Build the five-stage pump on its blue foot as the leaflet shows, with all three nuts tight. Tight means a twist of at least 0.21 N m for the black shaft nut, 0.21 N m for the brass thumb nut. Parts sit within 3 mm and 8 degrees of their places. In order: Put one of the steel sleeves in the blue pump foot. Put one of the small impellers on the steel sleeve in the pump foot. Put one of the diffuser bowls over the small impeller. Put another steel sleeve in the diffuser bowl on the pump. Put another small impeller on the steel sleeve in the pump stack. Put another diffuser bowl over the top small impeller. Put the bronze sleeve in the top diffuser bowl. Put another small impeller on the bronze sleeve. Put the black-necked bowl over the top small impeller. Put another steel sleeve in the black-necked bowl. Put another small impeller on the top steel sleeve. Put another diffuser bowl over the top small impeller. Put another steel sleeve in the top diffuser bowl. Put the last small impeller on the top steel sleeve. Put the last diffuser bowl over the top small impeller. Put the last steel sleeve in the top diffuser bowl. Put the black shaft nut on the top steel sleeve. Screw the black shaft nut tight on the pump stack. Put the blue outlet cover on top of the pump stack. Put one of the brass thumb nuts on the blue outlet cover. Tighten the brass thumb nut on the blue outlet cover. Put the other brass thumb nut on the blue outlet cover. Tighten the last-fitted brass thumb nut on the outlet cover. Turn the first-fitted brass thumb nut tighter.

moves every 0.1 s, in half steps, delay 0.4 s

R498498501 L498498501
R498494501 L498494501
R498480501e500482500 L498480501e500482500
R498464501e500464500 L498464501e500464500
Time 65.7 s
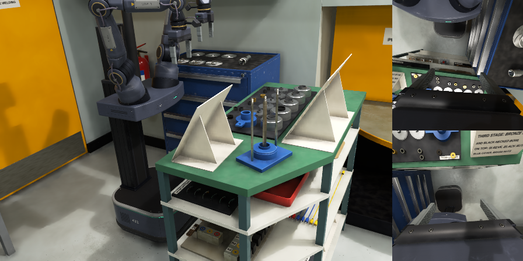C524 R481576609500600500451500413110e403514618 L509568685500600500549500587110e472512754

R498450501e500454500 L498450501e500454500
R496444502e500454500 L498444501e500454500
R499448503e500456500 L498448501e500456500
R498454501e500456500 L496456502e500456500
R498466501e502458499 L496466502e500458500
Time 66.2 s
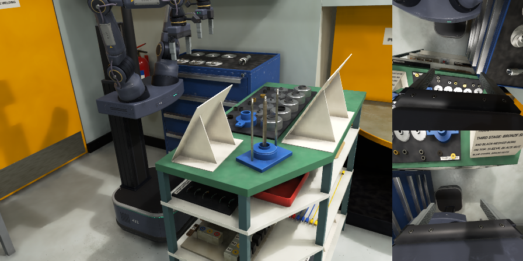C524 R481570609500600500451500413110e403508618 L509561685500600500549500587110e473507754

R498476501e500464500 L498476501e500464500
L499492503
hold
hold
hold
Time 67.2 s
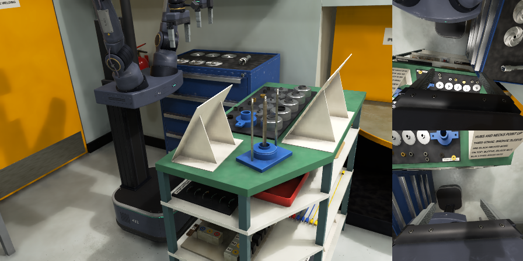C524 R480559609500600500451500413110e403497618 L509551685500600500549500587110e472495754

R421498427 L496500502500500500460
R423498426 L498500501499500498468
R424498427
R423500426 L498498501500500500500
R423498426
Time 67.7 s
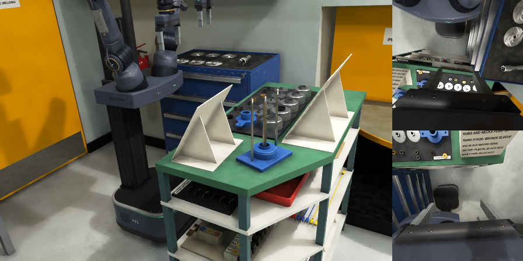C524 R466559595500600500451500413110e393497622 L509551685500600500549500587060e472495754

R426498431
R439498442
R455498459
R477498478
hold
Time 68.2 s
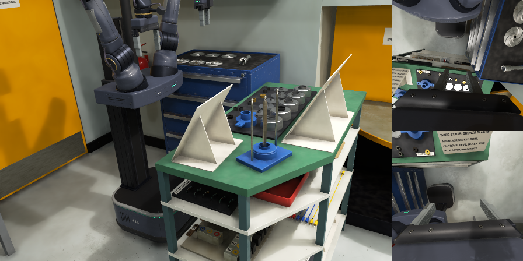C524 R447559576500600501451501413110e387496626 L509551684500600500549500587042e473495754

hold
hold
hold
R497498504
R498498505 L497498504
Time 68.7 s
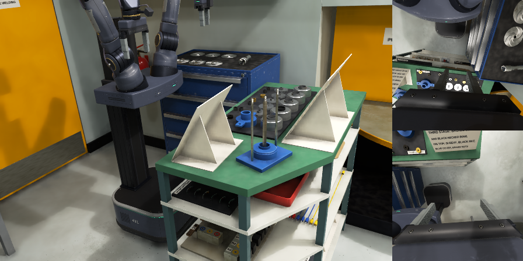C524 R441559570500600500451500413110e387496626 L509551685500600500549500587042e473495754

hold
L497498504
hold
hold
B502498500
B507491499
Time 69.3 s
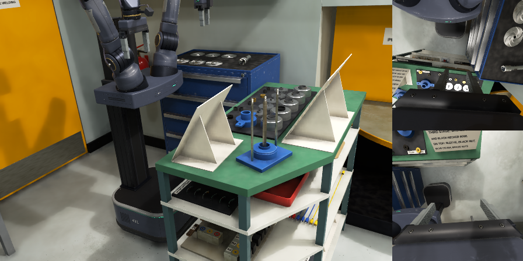C524 R441559570500600500451500413110e387496626 L509551685500600500549500587042e472495754

B515482497
B523472496
R499502494 B530463494
B536457494
B540452493
B542449492
B543448492
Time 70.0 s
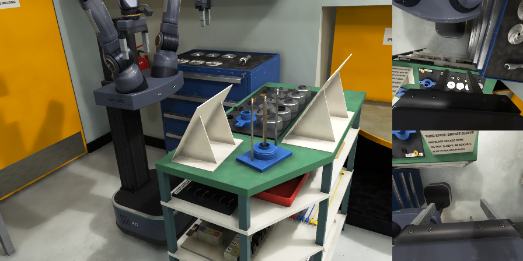C524 R442559560500600500450500413110e388496613 L510551674500600500550500587042e475495740

B542449492
B540452493
B536456494
B531463495
B524470495
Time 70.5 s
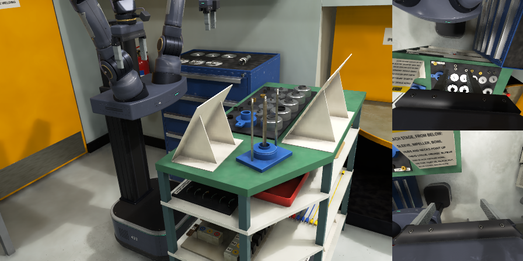C524 R444559525500600500448500415110e392496580 L515551638500600500552500585042e482495705

B517480496
B508490499
hold
hold
hold
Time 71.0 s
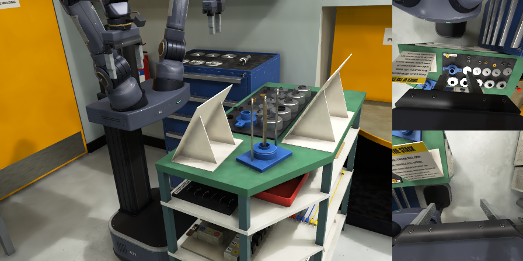C524 R444560498500600501446500416110e393496558 L518551609500600501554500584042e486495681

hold
hold
hold
hold
hold
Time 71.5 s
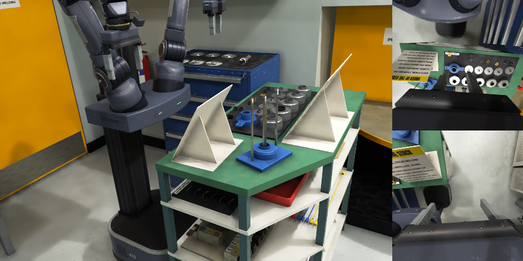C524 R445559498500600500446500416110e393496557 L518551609500600500554500584042e486495680

L502502503502502499500
L508510505503506498500
L516520507505512497500
L524530509509518495500
L531538512512524493500
L537548515516532492500e524504483
L543556520519540493500e531506481
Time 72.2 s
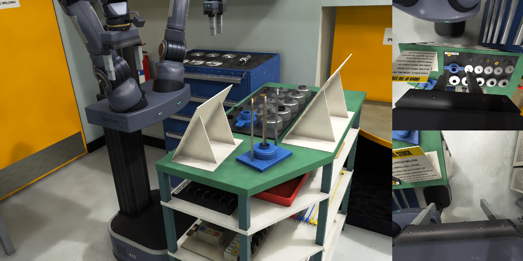C524 R445559498500600500446500416110e393496557 L520552609501600502556498582042e487495679

L551564525522546494500e537508480
L553570528524554497500e538510479
L552576531526560500500e545514482
L552582534525566503500e550518486
L552588538526572508500e556524491
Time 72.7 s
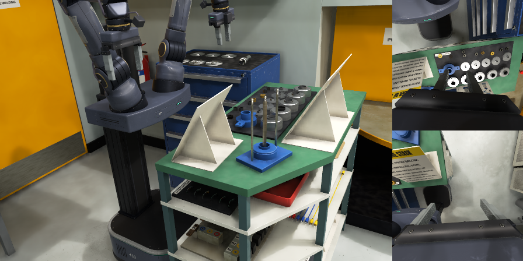C524 R445559498500600500446500416110e393496557 L530565612509599514577484563042e493496674

L549592540525578510500e559530496
L543594539526584515500e561536504
L534592536522586517500e562540513
L527592533517588520500e561546523
L520592528514592522500e560550533
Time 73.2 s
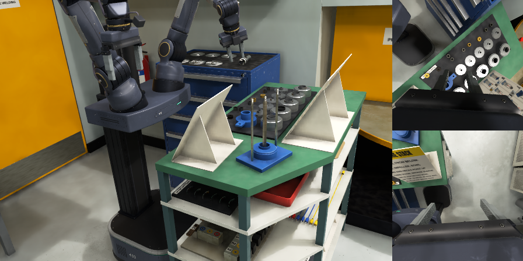C524 R445559498500600500446500416110e393496557 L544586621518594528598479506042e507502671

L511586521510592520500e556554541
L504582514507592519500e551558548
L497572507501590516500e542560556
L491564501497590514500e534562563
L488554496494588509500e526562569
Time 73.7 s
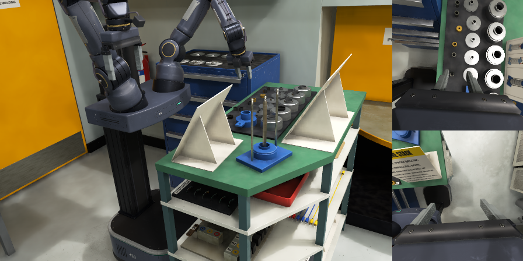C524 R445559498500600500446500416110e393496557 L552610628525593527573500432042e522514678

L488542491491580501500e516560568
L485530488489576497500e508560570
L484518486487568494500e500554568
L489508486486562490500e492550564
L489502486487556487500e489548561
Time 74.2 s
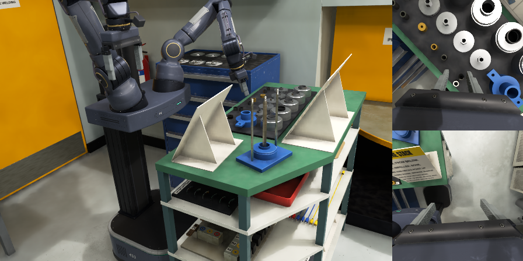C524 R445559498500600500446500416110e393496557 L550628629527596504501504400042e531530693

L492496486488548484500e486544553
L493492488489540483500e486538546
L495490491492534484500e486532542
L496490493494526487500e487524532
L498490497494518490500e487520525
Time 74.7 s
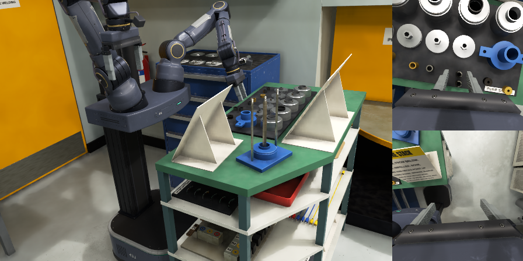C524 R445559498500600500446500416110e393496557 L547631625530592476444497417042e529542709

L496492498496512493500e491510515
L497496499e497504507
hold
hold
hold
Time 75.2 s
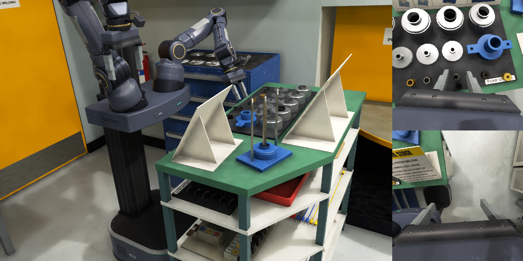C524 R445559498500600500446500416110e393496557 L547629623534587464427500432042e526548717

hold
L498514504499500498500
L499532506
L499544506
L499548503
L499544503e512552504
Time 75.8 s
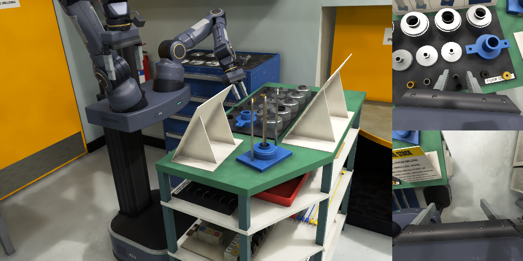C524 R445559498500600500446500416110e393496557 L547629623534587463427500432042e526549717

L498534501
L497520502
hold
hold
L498498501500500500460
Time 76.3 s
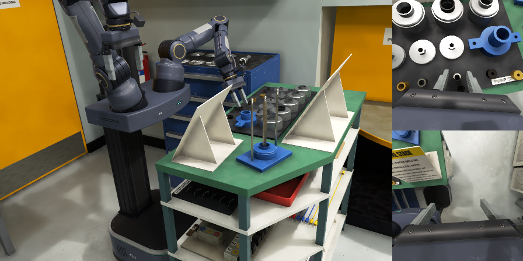C524 R445559498500600500446500416110e393496557 L547640624534586463427500432042e529561718

L498498501500500500460
L498498501500500500460
L498498501500500500463
hold
hold
hold
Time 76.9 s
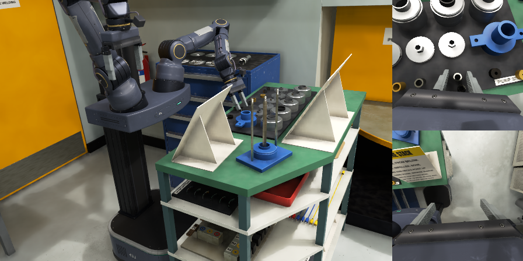C524 R445559498500600500446500416110e393496557 L547642624534586463427500432030e529562718

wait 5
L497500499
hold
hold
L497474499
L498446497
L502420485e488424484
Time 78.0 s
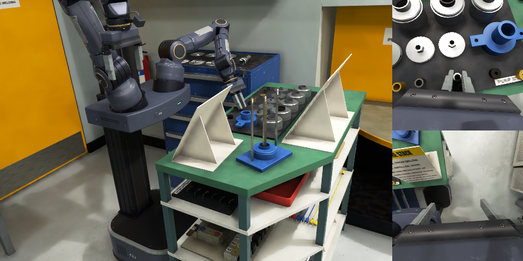C524 R445559498500600500446500416110e393496557 L547642624534587463427500432019e529562718

L503410467e495428473
L509414443e514442451
L511430423500502500500e533464435
L514440409e543480422
L514444404499502498500e543488417
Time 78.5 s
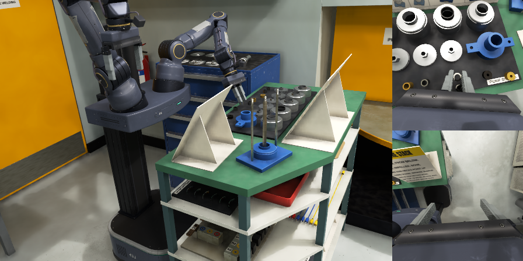C524 R445559498500600500446500416110e393496557 L547628621534587463427500432019e528548715

L515446406e538492417
L513448407e534494415
L512448406500502500500e531494413
L514448404e525496411
L514448404e520498410
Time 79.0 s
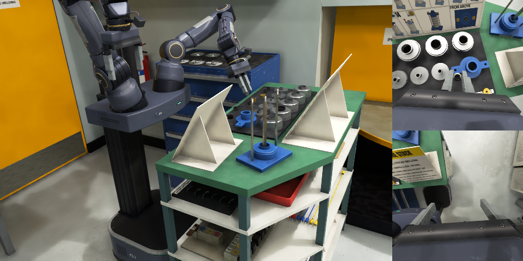C524 R445559498500600500446500416110e393496557 L552611595534586463426500433019e537542695

L514446404e514498412
L513448407499502498500e508498410
L515448406e504500411
L515446406499502498500e499500407
L514446404e493500405
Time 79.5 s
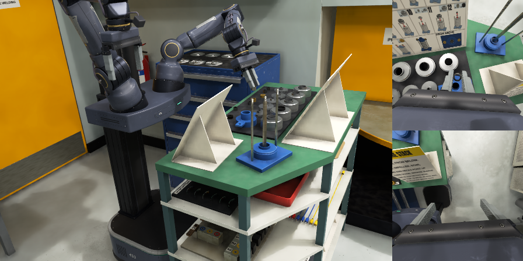C524 R445559498500600500446500416110e393496557 L555599573533587463425500434019e543541672

L511450404e487502400
L510454402499502498500e480504399
L503462399e472508395
L494474400e465512394
L485488399e457516393
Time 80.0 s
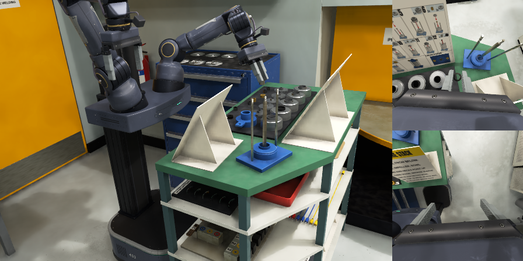C524 R445559498500600500446500416110e393496557 L559586548533587463424500435019e542541648

L479498405e451518398
L476506419e454520414
L478510438
L487508463
L493504481
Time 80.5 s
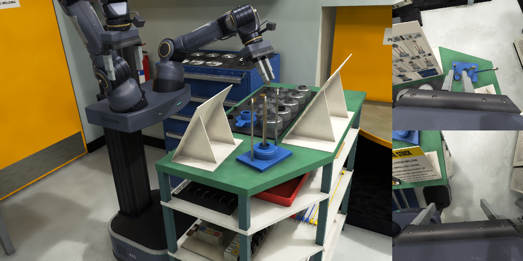C524 R445559498500600500446500416110e393496557 L557581521532587462424500435019e532544620

L497500495
L497498499
hold
hold
hold
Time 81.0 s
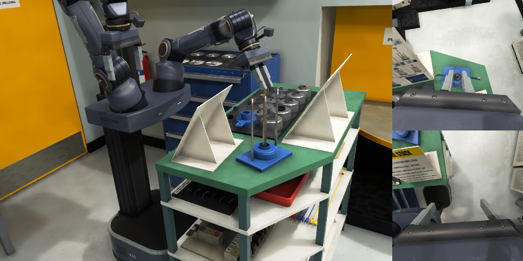C524 R445559498500600500446500416110e393496557 L553583511533586462424501435019e526547610

hold
L500498504
L501498506
hold
hold
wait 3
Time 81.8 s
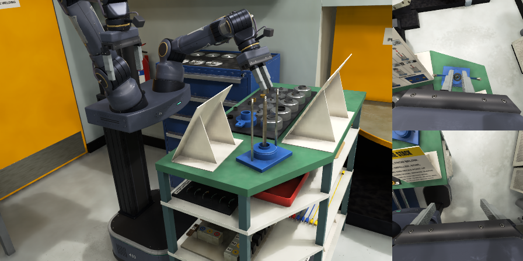C524 R445559498500600500446500416110e393496557 L554583511533586462424501435019e526547611

hold
L494514506
L491530508499500503500
L494548509
L499558506
L498578504e518540503
L496600505
L495616508
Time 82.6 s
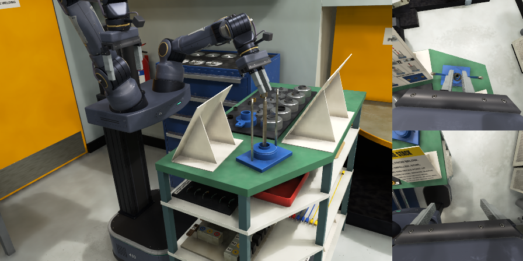C524 R445559498500600500446500416110e393496557 L553588512532587462424500435019e528548612

L494610509
L494596509e511548498
L494578509e507544496
L494558509
L494536509503500501519
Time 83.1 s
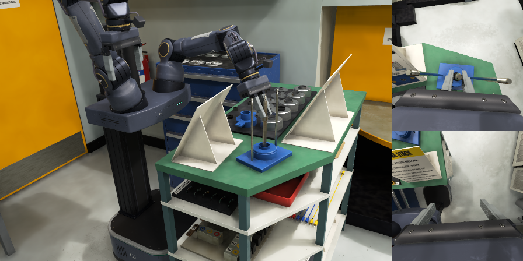C524 R445559498500600500446500416110e393496557 L553612512533586461424499435019e533559613

L494520509
hold
hold
hold
hold
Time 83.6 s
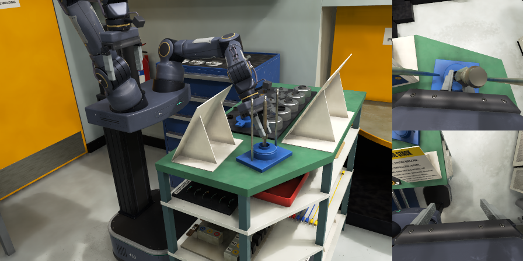C524 R445559498500600500446500416110e393496558 L553625512533586461424500435019e534565613

hold
hold
hold
L493474511
L485448521
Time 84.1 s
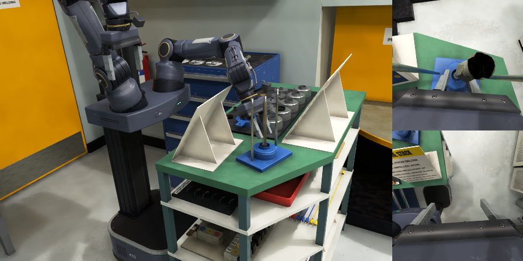C524 R445559498500600500446500416110e393496557 L552626512532587462424500435038e534566613

L477418531e511454529
L471406537e508448532
L470396542e506440536
L471404548501500502504e506442543
L484422569501498502500e514448560
L500444592500496500500e523458580
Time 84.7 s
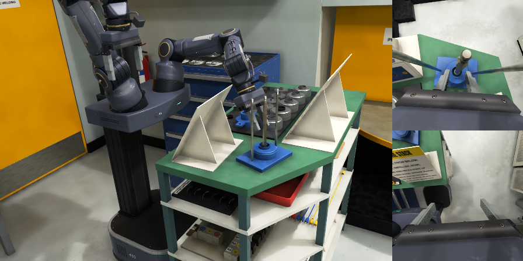C524 R445559498500600500446500416110e393496557 L548611518533586462424500435038e535556618

L515472608500494500500e528468595
L525496612501494502500e527480601
L530512613501494502500e523486606
L529520611501494502500e517490603
L528526610500494500500e511494601
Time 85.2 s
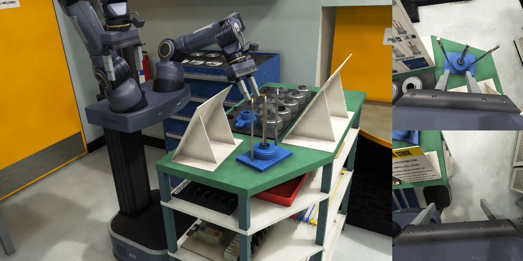C524 R445559498500600500446500416110e393496557 L545594534533586462425500434042e540544636

L528532610500494500500e507500602
L529538607500494500500e500504599
L528544603e495506590
L526550599501496502500e493510587
L524554596501494502500e491514583
